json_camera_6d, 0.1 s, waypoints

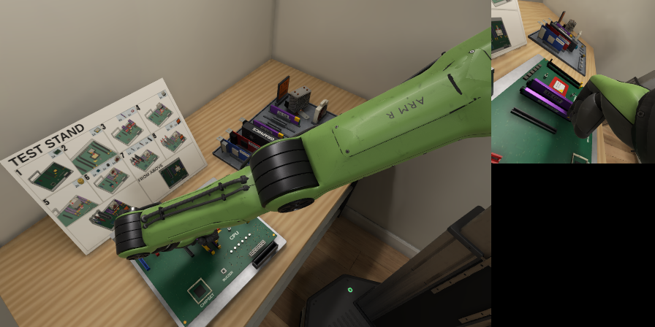R -107 188 691, 8 66 75, 75 -54 39, 0, tips 21 44 80, 18 44 123, 7 43 74, -10 40 67. Base. Camera 730, 0 -63 -78
{"arm": {"position": [-0.107, 0.188, 0.691], "rotation": [-0.656, -0.530, 0.537, 0.750, -0.536, 0.387], "gripper": 0.000, "thumb": [0.021, 0.044, 0.080], "index": [0.018, 0.044, 0.123], "middle": [0.007, 0.043, 0.074], "ring": [-0.010, 0.040, 0.067]}, "base": [0.000, 0.000, 0.000]}

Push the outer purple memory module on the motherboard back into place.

{"arm": {"position": [-0.107, 0.187, 0.690], "rotation": [-0.669, -0.522, 0.528, 0.738, -0.548, 0.394], "gripper": 0.000, "thumb": [0.022, 0.044, 0.081], "index": [0.017, 0.047, 0.124], "middle": [0.007, 0.043, 0.075], "ring": [-0.010, 0.040, 0.067]}, "base": [0.000, 0.000, 0.000]}
